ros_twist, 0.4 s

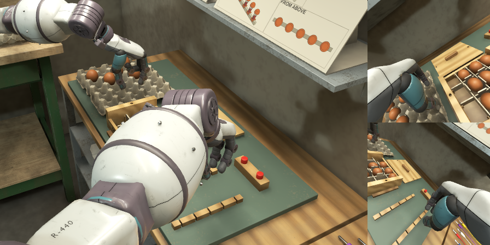R 718 -383 174, 0 0 -100, 96 29 0, 19, tips 21 38 153, 30 78 155, 6 77 155. L 780 115 136, 0 -1 -100, -100 9 0, 25, tips 22 -27 153, 22 -89 155, 9 -54 93. Base. Camera 258 -919 801, 47 66 -58, 83 -56 2

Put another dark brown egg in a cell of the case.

right_twist: {linear: {x: 0.000, y: 0.000, z: 0.000}, angular: {x: 0.00, y: 0.00, z: 0.00}}
right_gripper: {position: 0.019}
right_thumb: {thumb_x: 0.000, thumb_y: 0.000, thumb_z: 0.000}
right_index: {index_x: 0.000, index_y: 0.000, index_z: 0.000}
right_middle: {middle_x: 0.000, middle_y: 0.000, middle_z: 0.000}
left_twist: {linear: {x: -0.005, y: 0.226, z: -0.002}, angular: {x: 0.00, y: -0.01, z: -0.02}}
left_gripper: {position: 0.025}
left_thumb: {thumb_x: 0.000, thumb_y: 0.000, thumb_z: 0.000}
left_index: {index_x: 0.000, index_y: 0.000, index_z: 0.000}
left_middle: {middle_x: 0.000, middle_y: 0.000, middle_z: 0.000}
cmd_vel: {linear: {x: 0.000, y: 0.000}, angular: {z: 0.000}}
